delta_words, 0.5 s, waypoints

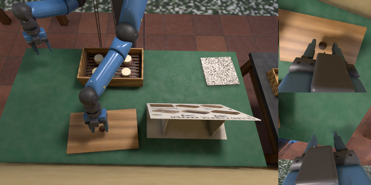R -527 714 560, -9 98 -15, -87 -15 -47, 56. L -185 774 136, 3 91 -40, -100 0 -7, 56. Base. Camera 847, 1 92 39, 100 -1 0

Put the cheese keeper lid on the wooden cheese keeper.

R right 0 L right 5 down 42 close 6 B500500500
